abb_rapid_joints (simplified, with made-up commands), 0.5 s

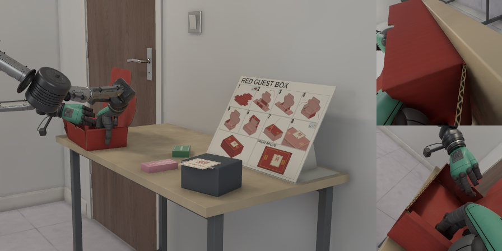R joints 55 31 -54 70 93 -66 -69, 544 -85 785, 2 12 -99, 4 99 12, 20, tips 17 25 125, 23 61 124, 6 59 123, -11 49 63, -21 41 51. L joints 17 21 -18 88 78 -29 -135, 612 122 798, 94 -4 -34, 3 100 -3, 0, tips 15 -40 124, 17 -52 126, 7 -52 124, -10 -43 56, -22 -41 51. Torso joints 243. Base. Camera -214 -1623 1146, 58 80 -18, 81 -59 1
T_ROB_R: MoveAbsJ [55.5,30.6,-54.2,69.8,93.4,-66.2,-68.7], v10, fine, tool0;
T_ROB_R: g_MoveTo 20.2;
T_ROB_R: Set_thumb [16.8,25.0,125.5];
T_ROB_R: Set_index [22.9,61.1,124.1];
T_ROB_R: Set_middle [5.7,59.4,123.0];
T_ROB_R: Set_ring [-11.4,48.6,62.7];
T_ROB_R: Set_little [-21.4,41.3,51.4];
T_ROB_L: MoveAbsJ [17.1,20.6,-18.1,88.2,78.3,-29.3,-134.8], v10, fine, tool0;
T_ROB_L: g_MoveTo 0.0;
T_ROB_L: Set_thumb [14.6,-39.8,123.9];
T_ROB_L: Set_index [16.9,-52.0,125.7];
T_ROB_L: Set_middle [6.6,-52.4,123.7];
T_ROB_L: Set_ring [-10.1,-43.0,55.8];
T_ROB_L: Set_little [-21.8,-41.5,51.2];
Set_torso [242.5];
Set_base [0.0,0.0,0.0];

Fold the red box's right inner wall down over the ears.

T_ROB_R: MoveAbsJ [54.9,29.9,-54.1,67.7,93.9,-66.2,-69.7], v30, fine, tool0;
T_ROB_R: g_MoveTo 19.1;
T_ROB_R: Set_thumb [15.8,27.8,124.4];
T_ROB_R: Set_index [22.9,65.6,124.4];
T_ROB_R: Set_middle [5.7,64.1,123.0];
T_ROB_R: Set_ring [-11.5,47.2,61.4];
T_ROB_R: Set_little [-21.4,40.8,52.5];
T_ROB_L: MoveAbsJ [16.0,19.9,-17.4,87.2,83.7,-28.8,-142.6], v20, fine, tool0;
T_ROB_L: Set_thumb [18.8,-66.9,111.0];
T_ROB_L: Set_index [19.1,-36.0,119.0];
T_ROB_L: Set_middle [5.3,-42.0,118.6];
T_ROB_L: Set_ring [-10.2,-43.3,55.6];
T_ROB_L: Set_little [-21.2,-40.9,51.9];
Set_torso [241.5];
Set_base [-0.2,0.0,0.0];
